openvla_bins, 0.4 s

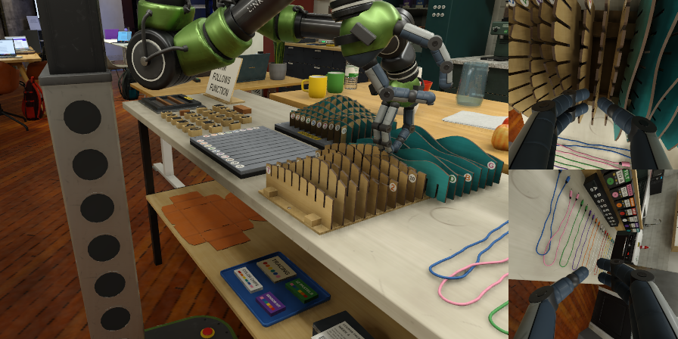R 245 -113 547, 75 66 -9, 53 -67 -51, 12, tips 0 -15 145, 12 14 147, -12 14 147. L 299 -53 872, -13 96 25, 85 -2 52, 11, tips 0 15 146, 12 -14 146, -12 -14 146. Base. Camera 381, -1 -93 -36

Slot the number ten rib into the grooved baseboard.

128 128 128 128 128 128 25 128 128 128 128 128 128 128 128 128 128 128 129 128 128 128 23 128 128 128 128 128 128 128 128 128 128 128 128
